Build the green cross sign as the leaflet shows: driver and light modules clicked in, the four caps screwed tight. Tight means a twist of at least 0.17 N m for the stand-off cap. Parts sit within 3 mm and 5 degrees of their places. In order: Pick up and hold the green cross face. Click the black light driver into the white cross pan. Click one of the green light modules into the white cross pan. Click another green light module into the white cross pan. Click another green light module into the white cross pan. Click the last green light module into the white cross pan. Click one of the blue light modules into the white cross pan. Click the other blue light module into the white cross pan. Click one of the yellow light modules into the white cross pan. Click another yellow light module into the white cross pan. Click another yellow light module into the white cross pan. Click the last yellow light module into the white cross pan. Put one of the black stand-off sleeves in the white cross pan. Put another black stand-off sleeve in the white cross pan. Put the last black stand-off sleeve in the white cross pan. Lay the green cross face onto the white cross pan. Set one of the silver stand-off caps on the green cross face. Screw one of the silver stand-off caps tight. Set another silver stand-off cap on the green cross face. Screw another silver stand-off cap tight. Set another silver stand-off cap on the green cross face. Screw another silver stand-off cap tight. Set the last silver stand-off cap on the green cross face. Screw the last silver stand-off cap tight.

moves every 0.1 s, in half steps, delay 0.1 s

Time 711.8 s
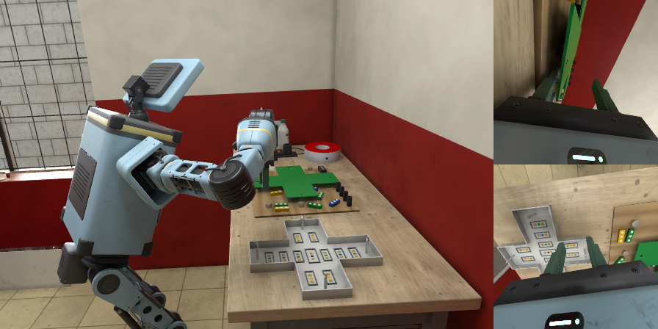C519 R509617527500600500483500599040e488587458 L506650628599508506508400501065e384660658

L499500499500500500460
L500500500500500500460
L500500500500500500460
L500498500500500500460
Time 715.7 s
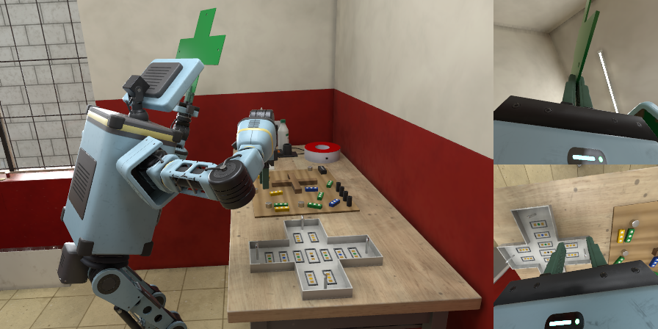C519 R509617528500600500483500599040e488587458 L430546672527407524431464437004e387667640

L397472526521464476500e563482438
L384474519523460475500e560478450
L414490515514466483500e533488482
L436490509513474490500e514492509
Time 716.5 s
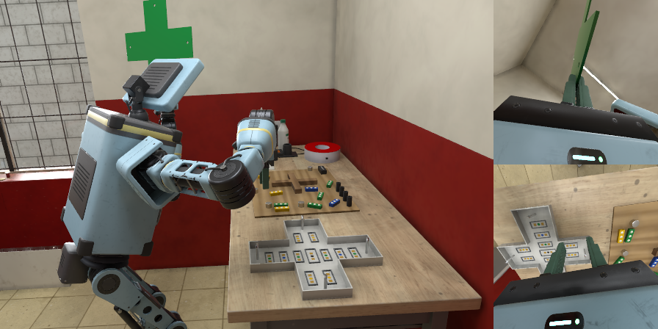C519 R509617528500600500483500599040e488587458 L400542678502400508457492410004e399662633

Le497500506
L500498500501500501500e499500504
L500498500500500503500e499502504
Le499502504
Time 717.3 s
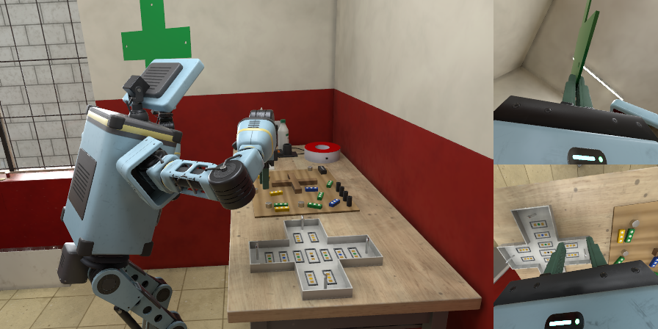C519 R509617527500600500483500599040e488587458 L399541679503400508459491409004e399662634

B505502501
B512505502
B522509503
L506500506500500503500 B531513505
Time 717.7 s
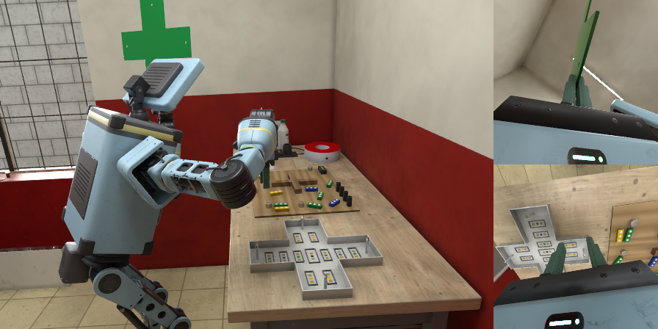C519 R511617531500600500483500599040e491587463 L400541681503400508460492409004e401662638

B539516507
B545519508
B551521508
B556523509
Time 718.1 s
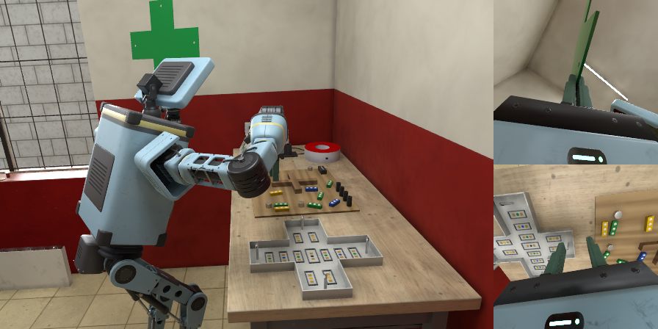C519 R521617550500600500481500598040e504587483 L407541698504400508462491408004e409662657

B560525510
B562527510
B563527510
B563527511
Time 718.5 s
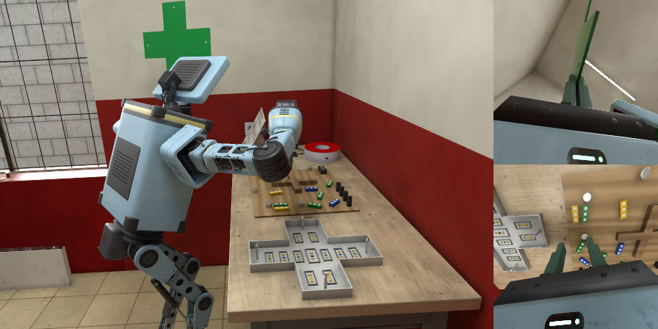C519 R536617579500600500478500598040e521587512 L418541724503400508464491407004e421662683

B562526511
B559524510
B555523509
B550521508
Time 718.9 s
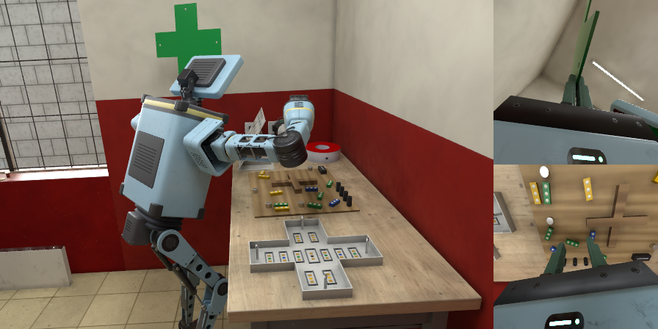C519 R551617609500600499475500597040e537587540 L428542750503400509467491406004e432662709

B543518507
B536515506
B528512505
B520508503
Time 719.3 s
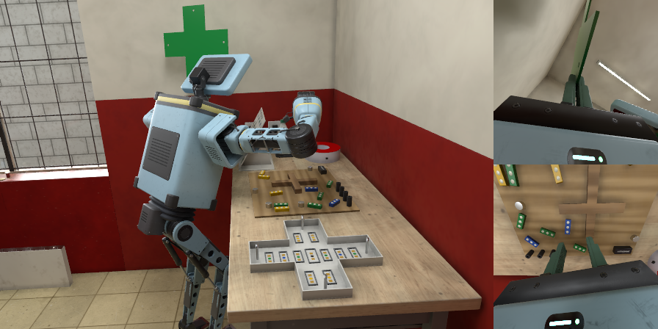C519 R559617629500600499473501596040e546587559 L434542768503400509469491405004e438662725

B511504502
hold
hold
hold
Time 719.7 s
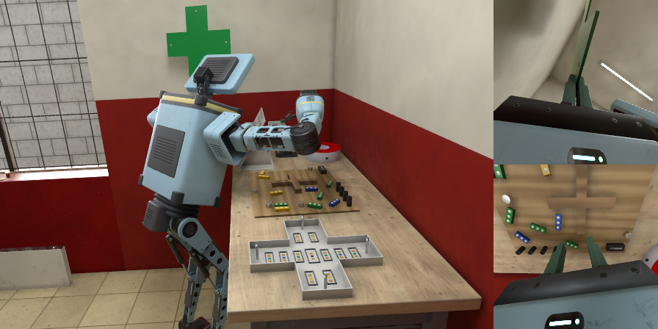C519 R561617634500600499473500596040e548587562 L435542772503400509470491405004e439662727

hold
hold
hold
hold
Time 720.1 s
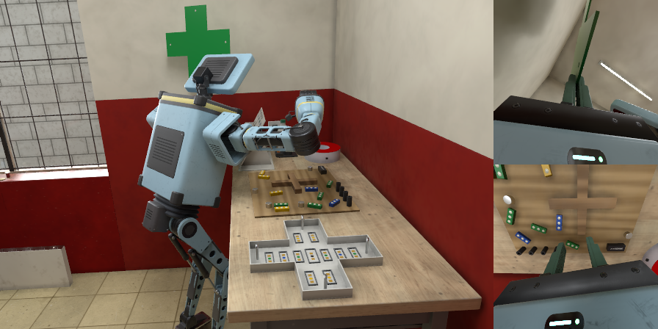C519 R561617634500600500473500596040e548587562 L435542772503400509470491405004e439662727

E499500
E483499
E455496
E423494
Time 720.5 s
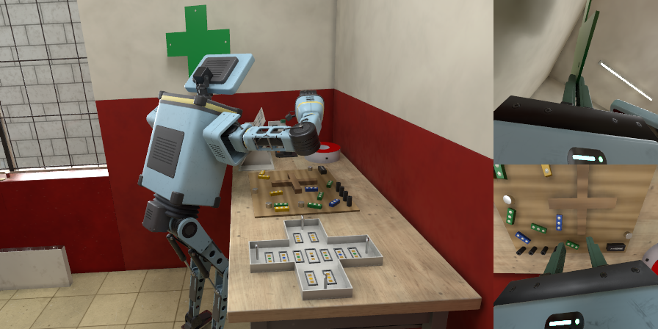C519 R561617634500600500473500596040e548587562 L435541772503400509470491405004e439662727

E401492
E399492
E417493
hold
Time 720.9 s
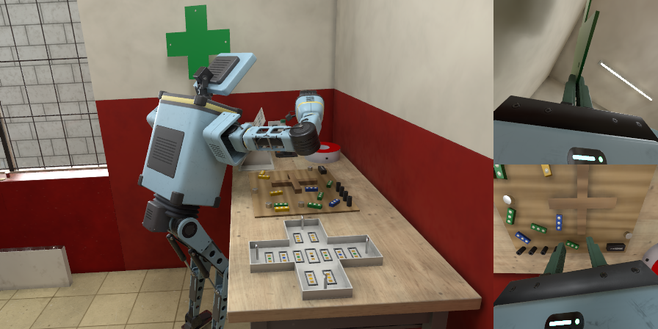C519 R561617633500600500473500596040e548587562 L435541771503400509470491405004e439662727

hold
hold
hold
hold
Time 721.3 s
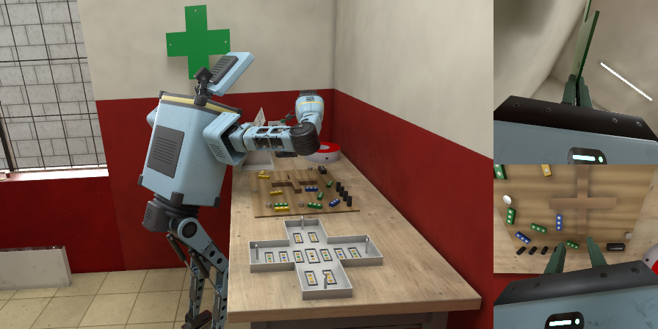C519 R561617634500600500473500596040e548587562 L435541771503400509470491405004e439662727

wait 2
R505510508500512500500
R511522521500526500500
R521536535500540500500
R528544546500554500500
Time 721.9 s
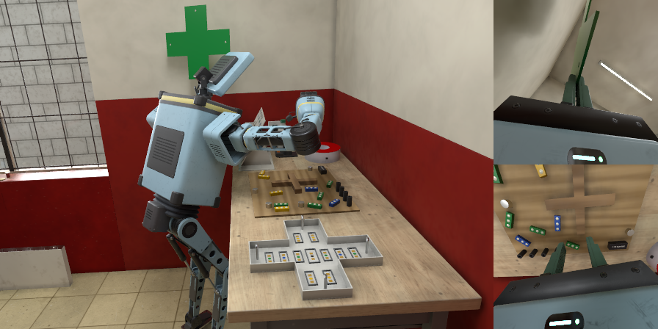C519 R563620637500600499485500599040e550586565 L435541771503400508470491405004e439662727

R531550554500566500500
R534550559501570498503
R536548560501572498500e528490551
R536542560503574499500
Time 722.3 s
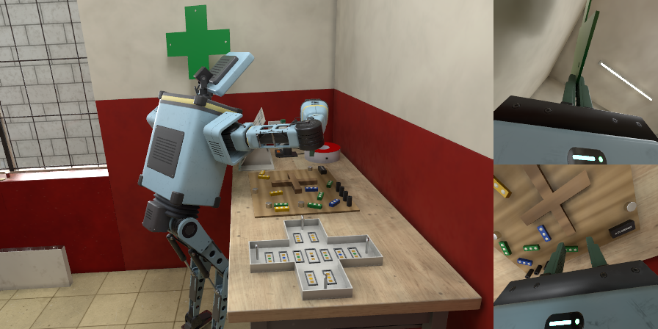C519 R570631649499600499534501594043e556585575 L435541771503400509470491405004e439662727

R535534562503574499500
R535530562501574498500
R535524562501574498500
R534520559503572499500e517494559
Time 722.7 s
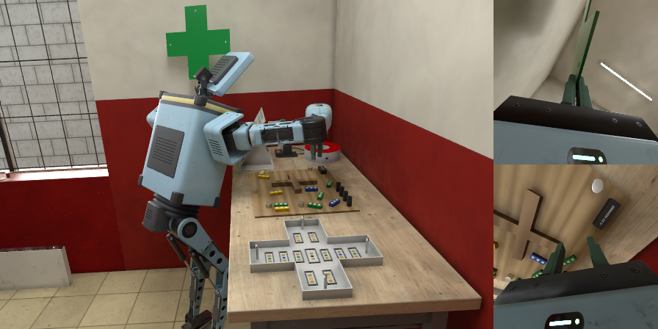C519 R577638662499600499579501562043e561584589 L435541771503400508470491405004e439662727

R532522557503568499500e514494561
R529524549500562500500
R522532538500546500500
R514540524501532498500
